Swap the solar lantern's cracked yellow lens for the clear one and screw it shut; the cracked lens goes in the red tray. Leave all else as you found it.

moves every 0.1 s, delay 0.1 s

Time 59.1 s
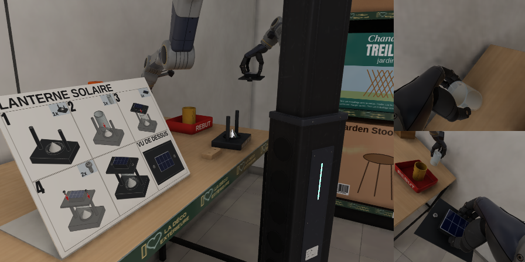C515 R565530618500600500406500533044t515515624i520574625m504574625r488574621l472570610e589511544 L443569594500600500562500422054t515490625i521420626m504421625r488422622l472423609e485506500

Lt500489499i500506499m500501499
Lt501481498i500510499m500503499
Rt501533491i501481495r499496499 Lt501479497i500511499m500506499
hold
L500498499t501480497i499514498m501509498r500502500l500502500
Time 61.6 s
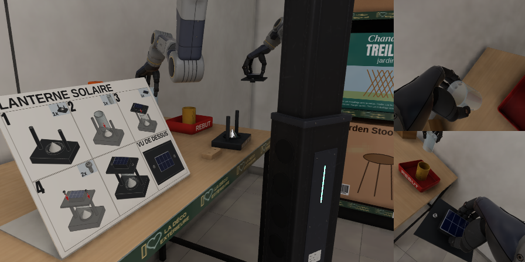C515 R569531612500600499406500535044t515515624i522574625m504574625r487575621l472570610e591511536 L454546575500600499561500421051t515487624i521421625m504421625r488428622l472426609e492514479

B446524478
B443525477
B443525476
B446524477
Lt502479497 B451522479
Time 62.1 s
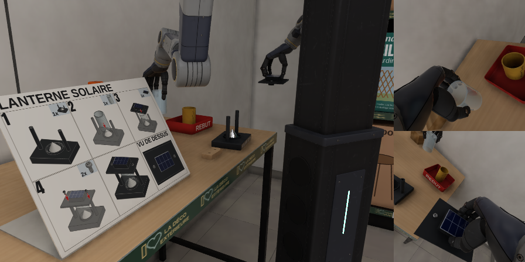C515 R583530577500600500409500542044t515515624i521574625m504574625r487574621l472570610e599511501 L465546549500600500554500416051t515487624i521421625m504421625r488428622l472426609e495514453

B459518483
B468514487
B479509491
B491504496
hold
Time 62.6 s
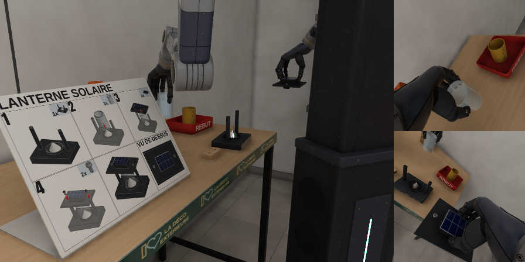C515 R590530553500600500412500548044t515515624i521574625m504574625r487574621l472570610e602510477 L472545532500600501549501413051t515487624i521421625m504421625r488428622l472426609e496514435

hold
hold
hold
hold
hold
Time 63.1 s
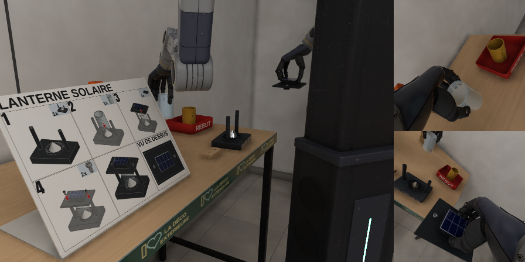C515 R591531554500600499412500548044t515515624i521574625m504574625r487574621l472570610e602511476 L472546534500600500549500413051t515487624i521421625m504421625r488428622l472426609e496514434

hold
hold
hold
L507498499
L517496497500499500500
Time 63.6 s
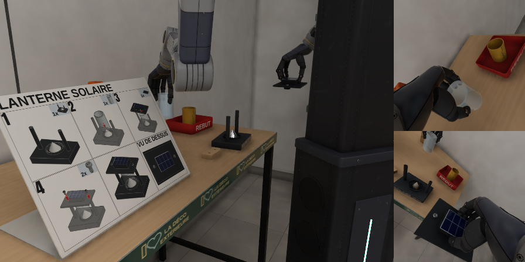C515 R591530553500600500412500548044t515515624i521574625m504574625r487574621l472570610e602511476 L472546533500600500549500413051t515487624i521421625m504421625r488428622l472426609e496514434

L531494496500497500500
L543493496500497500500
L549492497500497500500
L550492498500496500500
L550491498500496500500
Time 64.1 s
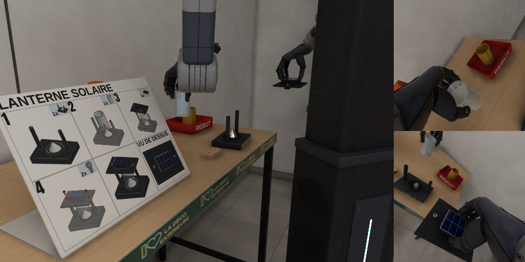C515 R591530553500600500412500548044t515515624i521574625m504574625r487574621l472570610e602511476 L490543531500600500553500415051t515487624i521421625m504421625r488428622l472426609e500514433

L550491497500496499500
L550491496500496499500
L550491496500497500500
L549492497500497500500
L545494497500497499500
